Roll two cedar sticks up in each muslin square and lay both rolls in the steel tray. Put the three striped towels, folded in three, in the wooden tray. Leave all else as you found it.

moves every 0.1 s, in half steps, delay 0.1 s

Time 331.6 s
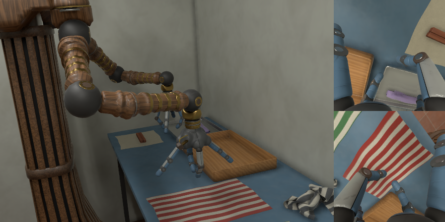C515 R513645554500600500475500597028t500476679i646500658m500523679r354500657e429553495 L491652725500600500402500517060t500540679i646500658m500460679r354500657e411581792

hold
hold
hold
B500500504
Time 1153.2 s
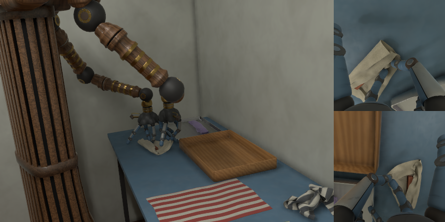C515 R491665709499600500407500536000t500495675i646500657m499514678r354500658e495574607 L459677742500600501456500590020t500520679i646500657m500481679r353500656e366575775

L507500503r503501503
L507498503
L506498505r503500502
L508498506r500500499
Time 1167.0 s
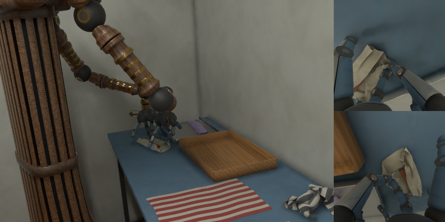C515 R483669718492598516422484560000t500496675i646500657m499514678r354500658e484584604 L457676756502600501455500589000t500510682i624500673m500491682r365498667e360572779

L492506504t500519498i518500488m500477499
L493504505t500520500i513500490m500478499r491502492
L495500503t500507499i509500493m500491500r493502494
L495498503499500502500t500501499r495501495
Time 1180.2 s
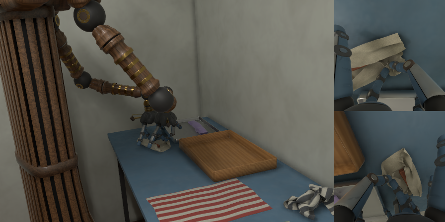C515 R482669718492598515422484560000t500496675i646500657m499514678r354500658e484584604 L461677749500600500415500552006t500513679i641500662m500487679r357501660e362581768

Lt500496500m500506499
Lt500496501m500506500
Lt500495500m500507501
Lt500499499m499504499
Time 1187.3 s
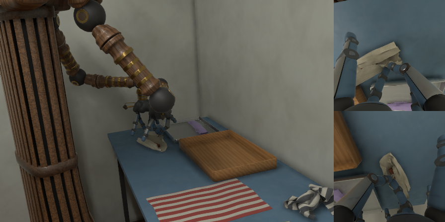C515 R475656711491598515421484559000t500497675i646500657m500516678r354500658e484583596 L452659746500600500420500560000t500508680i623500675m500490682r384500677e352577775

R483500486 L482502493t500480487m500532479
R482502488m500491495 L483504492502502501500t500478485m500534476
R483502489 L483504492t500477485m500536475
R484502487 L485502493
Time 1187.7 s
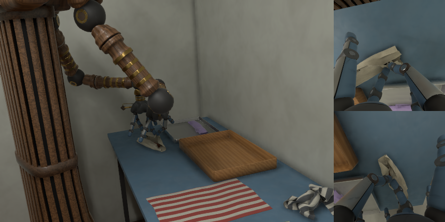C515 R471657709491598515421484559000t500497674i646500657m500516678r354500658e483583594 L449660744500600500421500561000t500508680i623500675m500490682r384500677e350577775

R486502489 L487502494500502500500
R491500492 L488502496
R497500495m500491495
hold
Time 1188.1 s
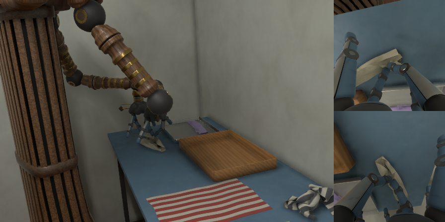C515 R469657708491598515421484559000t500498674i646500657m500516679r354500658e482583593 L447660743500600500421500562000t500508680i623500675m500490682r384500677e348578775

hold
R500498497
hold
hold
R498500496 L496500499
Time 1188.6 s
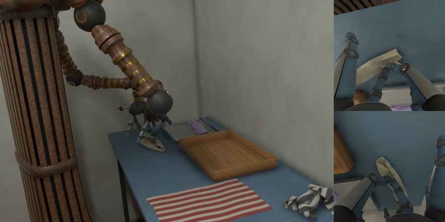C515 R469658707491598515421484559000t500498674i646500657m500517679r354500658e482583593 L447660743500600500421500562000t500508680i623500675m500490682r384500677e348578775

R495504496 L494502498
R492506494 L491504495
R489508491 L489506494
R486508492 L488508493500502500500
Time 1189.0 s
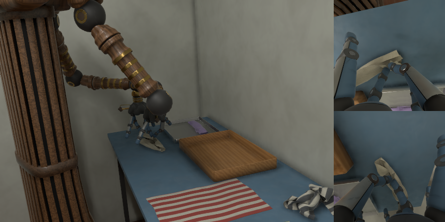C515 R467659706491598515421483559000t500498674i646500657m500517679r354500658e482584592 L445661742500600500422500562000t500508680i623500675m500490682r384500677e347578775

R486508492 L488508493
R489508491 L488506493
R489510491 L488508493t500480487m500532478r501500500
R489510491 L488508493500502500500t500478486m500534476
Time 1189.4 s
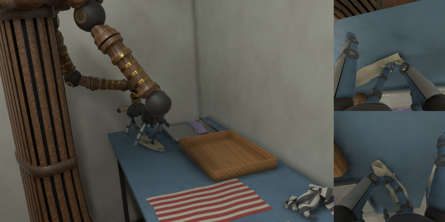C515 R464661705491598515421484559000t500498674i646500657m500517679r354500658e481584591 L443663741500600500422500563000t500508680i623500675m500490682r385500677e345578774

R488510493 L489508494t500477485m500536475
R488510493 L489508494
R489512494 L489508494
R492512494 L489508494502502501500t500482489m500528482
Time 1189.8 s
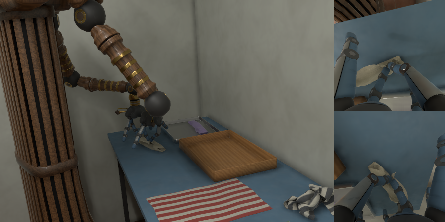C515 R462664704491598515421484559000t500498674i646500657m500517679r354500658e480585590 L441665740500600500422500563000t500508680i623500675m500490682r385500677e344579774

R491512492 L489508494t500488493i505500497m500520489r501500500
R491512492 L492510494500502500500r500500499
R492512494 L492510494t500487492m500521487r499500500
R492514494 L491510495
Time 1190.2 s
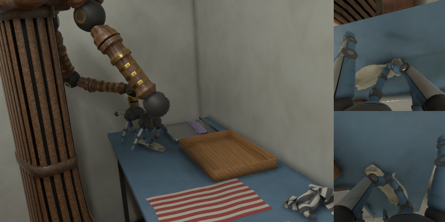C515 R460668703491598515421484559000t500498674i646500657m500517679r354500658e479585589 L439668738500600500423500564000t500508680i627500673m500490682r385500677e343579773

R492514494 L493510497500502500500t500488493m500520488
R494512495 L493510497i502500498
R493512497 L493510497t500487493m500522488
R494512495 L493510497500502500500t500488494m500520489
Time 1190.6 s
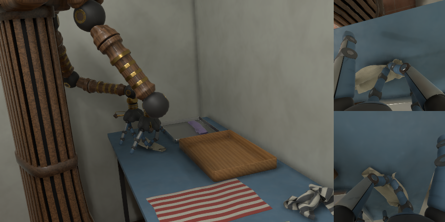C515 R459670702491598515421484559000t500498674i646500657m500517679r354500658e478586589 L438670738500600500424500565000t500508680i624500674m500490682r385500677e342579773

R495508496 L495506496t500488493
L498502499m500521489
hold
hold
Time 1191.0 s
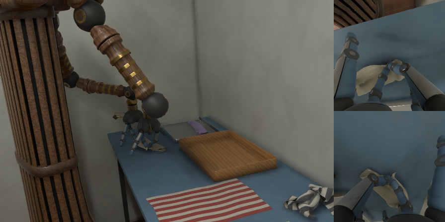C515 R459672702491598515421484559000t500498674i646500657m500517679r354500658e478586589 L438671738500600500425500566000t500509680i623500675m500490683r385500677e342579773

hold
R498502499498500499500 L498500499
R498506499 L498504499
R498508499497500497500 L497508500
R498508499 L497508500
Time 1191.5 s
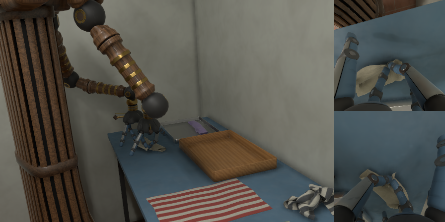C515 R459673702492599513421485559000t500498674i646500657m500517679r354500658e478586590 L438672737500600500425500566000t500509680i623500675m500490683r385500677e342580773

R497510500497500497500 L497510500
R497512500495500496500 L497510500
R500510500 L499510502
R502510501497500497500 L499510502
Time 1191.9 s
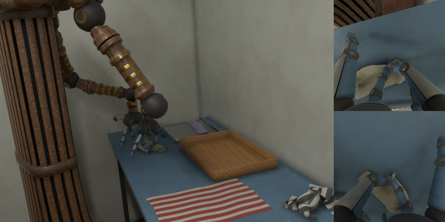C515 R458676702493599511421488560000t500498674i646500657m500517679r354500658e477587593 L438675738500600500425500566000t500509680i623500675m500490683r385500677e342580772

R502508501 L500508500
R500506500498500499500 L500504500t500485491m500524486
R498502499498500499500 Lt500487493m500520489
hold
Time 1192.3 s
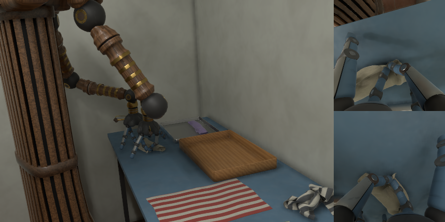C515 R459677702494599509421490560000t500498674i646500657m500517679r354500658e477587595 L438676738500600500425500566000t500509680i623500675m500490683r385500677e342580772

hold
hold
Rt500485505m500500501 Lt500488493i509500494r500500499
R500496497t500475506m500506501 Lt500494495m500513492r492500496
Rt500475505 Lt500505497i516500489m500498495r481500489
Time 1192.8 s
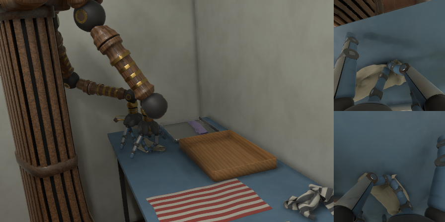C515 R459677702494599509421490560013t500485678i646500657m500517679r354500658e477587595 L438676738500600500425500566000t500509680i625500673m500491682r383500676e342580772

R498496499t500492501m500505500 L498498499t500511498i521500484m500487498r478500487
Rt500502500 L498496499t500514500i517500486m500482500r484500489
R498496499 Li508500493m500488500r487500491
Lt500504501i504500497r491500493
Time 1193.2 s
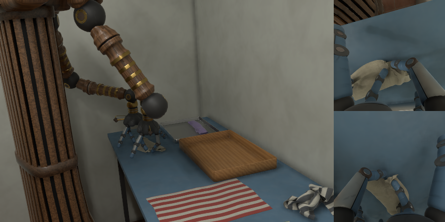C515 R459676702494599509421490560025t500477679i646500657m500522679r354500658e477587595 L438676738500600500425500566027t500523679i644500659m500477679r358500661e342580772

L500496497m500500499r494500495
R498498499
L498498499
hold
hold
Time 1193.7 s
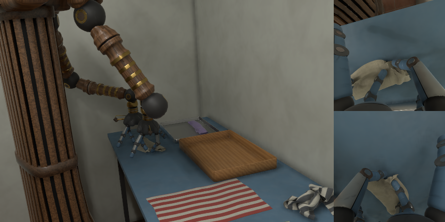C515 R459676702494599509421490560025t500478679i646500657m500522679r354500658e477587595 L438675738500600500425500566027t500523679i645500659m500477679r354500657e342580772

R498494499 L498494499
R500488497 L498490499
R498484496 L498484499501502498500
R497480495e498500496 L500480497
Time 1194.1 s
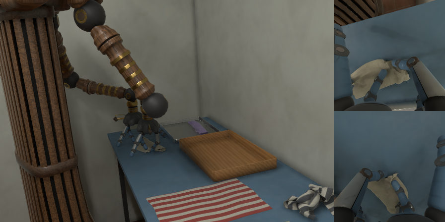C515 R459674702494599509421490560025t500478679i646500657m500522679r354500658e477587594 L438673738501600500425500566027t500523679i645500659m500477679r354500657e342579773

R495478496 L500480497500502500500
R497478497 L498480496
R497478497 L498480499500502500500
R498478496 L498480499
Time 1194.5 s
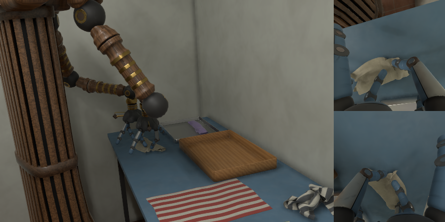C515 R458669702494599509421490560025t500478679i646500657m500522679r354500658e478586593 L438669738501600500426500567027t500523679i645500659m500477679r354500657e342578774

R498478496 L498478499500502500500
R495478496 L498480499
R495482496 L498484499
R497488497 L498488496
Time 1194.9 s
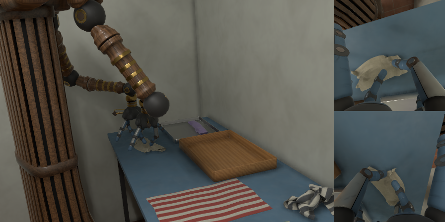C515 R458665701494599509421490560025t500478679i646500657m500522679r354500658e479586592 L438665738501600500427500568027t500523679i645500659m500477679r354500657e342577776

R498494499 L500494497500502500500
L498498499
hold
R498498499
R500496497 Lt500503500m500497500
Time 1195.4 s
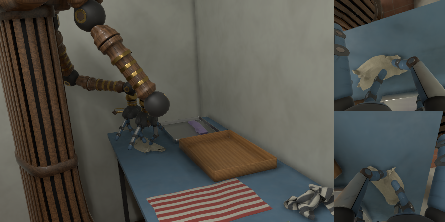C515 R458664701494599509421490560025t500478679i646500657m500522679r354500658e479586592 L438664738501600500427500568027t500523679i645500659m500477679r354500657e342577776

R506494487 L500494497500506500500t500508500m500492500
R514488476502500501500 L503486497500514500500t500513500m500487500
R522482463 L505480497502522501500t500516500m500483500
R528476453503500503500e513478449 L507476498502526501500t500514500m500485501
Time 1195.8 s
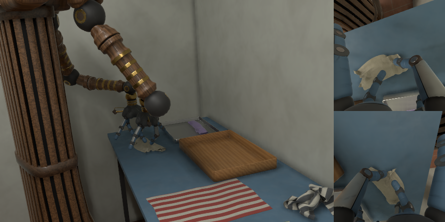C515 R460662697494599509421490560025t500478679i646500657m500522679r354500658e481583587 L438662738500600500433500574047t500534679i645500659m500467679r354500657e344575778

R533474449503500503500e513474442 L507474495500528500500t500508500
R530476450503500503500e514472447 L507476495500530500500m500496500
R525478459e512476456 L508480496500532500500
R521482468502502501500 L508482496500532500500
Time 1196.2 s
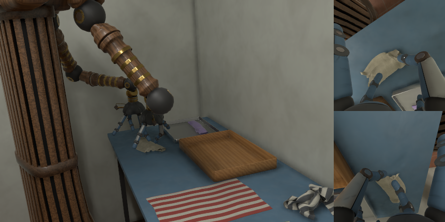C515 R467657687493599512421487560025t500478679i646500657m500522679r354500658e484577574 L440657737500600501451499587069t500545679i645500659m500456679r354500657e349569784

R518484474 L508484493499532502500
R517484475500502503500 L508486493500534500500
R517484475502504504500 L509486495498534499500
R517484475 L509486495498532499500
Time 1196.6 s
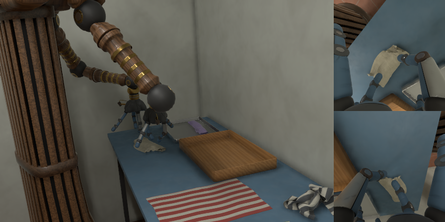C515 R471653681491599513422485561025t500478679i646500657m500522679r354500658e485573567 L442654736500600501476499597069t500545679i645500659m500456679r354500657e355564788

R516484474502504501500 L508486493500532500500
R517484475502504501500 L508486493500534500500
R516486477502504501500 L509486495500534500500
R515486478502502501500e495490478 L508488493500534500500
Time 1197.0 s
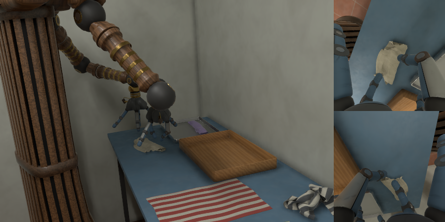C515 R475650676491598515424483563025t500478679i646500657m500522679r354500658e485569561 L445651735500600500502500600069t500545679i645500659m500456679r354500657e361558792

R516486480502502501500 L509488492500532500500
R514488483502504501500 L509488492500532500500
R511490486500502503500 L509490495500534500500
R509490489500502503500 L508490496500534500500
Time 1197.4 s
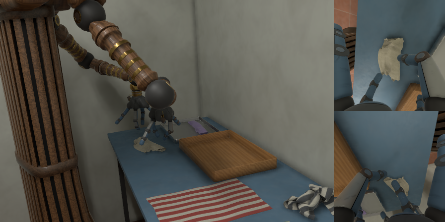C515 R479647671490598517426481565025t500478679i646500657m500522679r354500658e484567556 L447649733500600501528499596069t500545679i645500659m500456679r354500657e368552794

R508492491502502501500 L508490493497532500500
R508492491502502501500 L508492493498532499500
R508492491502502501500 L508492493500532500500
R508492491502502501500 L508490493500534500500
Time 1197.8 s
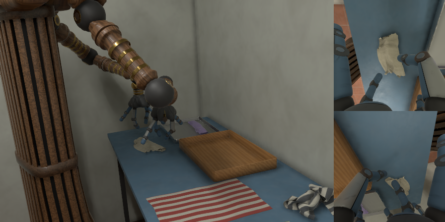C515 R481646669488598518427480565025t500478679i646500657m500522679r354500658e484565553 L449647732500600500552500585069t500545679i645500659m500456679r354500657e373547796

R508492491502502501500 L509490495500534500500
R508492491502502501500 L508492493500532500500
R508490491502502501500 L509492495500532500500
R508490491502502501500 L508492493498532499500
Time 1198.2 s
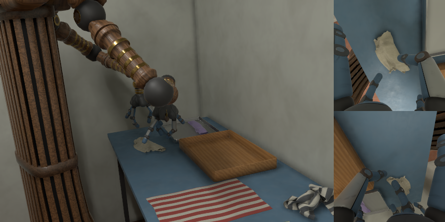C515 R484644667488597519429478566025t500478679i646500657m500522679r354500658e483563550 L452645730500600501573500569069t500545679i645500659m500456679r354500657e379542796

R506494492502502501500 L505494497498526499500
R502496494502502501500 L503496497500518500500
L501496498500510500500
hold
